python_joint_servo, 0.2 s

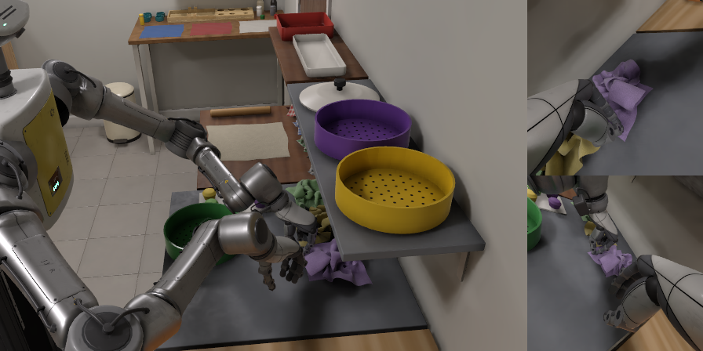R joints 48 61 -61 120 51 -53 33, 611 -181 103, 0 0 -100, 77 64 0, 30, tips 15 28 134, 25 74 135, 6 74 135, -11 74 131. L joints 50 25 -64 90 24 -69 59, 690 6 16, 0 0 -100, -97 26 0, 0, tips 18 -47 132, 18 -57 133, 7 -48 71, -11 -45 63. Torso joints 735. Base. Camera 524 -1027 919, 6 84 -54, 100 -9 -3
right.servo_j([0.839, 1.064, -1.071, 2.087, 0.886, -0.927, 0.578])
right.gripper.move(0.030)
right.move_thumb(0.015, 0.028, 0.134)
right.move_index(0.025, 0.074, 0.135)
right.move_middle(0.006, 0.074, 0.135)
right.move_ring(-0.011, 0.074, 0.131)
left.servo_j([0.869, 0.430, -1.116, 1.577, 0.412, -1.196, 1.038])
left.gripper.move(0.000)
left.move_thumb(0.018, -0.047, 0.132)
left.move_index(0.018, -0.057, 0.133)
left.move_middle(0.007, -0.048, 0.071)
left.move_ring(-0.011, -0.045, 0.063)
torso.move(0.735)
base.move(0.000, 0.000, 0.000)

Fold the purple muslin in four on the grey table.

right.servo_j([0.839, 1.065, -1.070, 2.088, 0.885, -0.927, 0.579])
right.move_thumb(0.015, 0.027, 0.134)
right.move_index(0.025, 0.073, 0.136)
right.move_middle(0.006, 0.073, 0.135)
left.servo_j([0.872, 0.437, -1.110, 1.598, 0.418, -1.212, 1.038])
left.move_thumb(0.020, -0.068, 0.122)
left.move_index(0.022, -0.037, 0.123)
left.move_middle(0.007, -0.049, 0.068)
left.move_ring(-0.011, -0.045, 0.061)
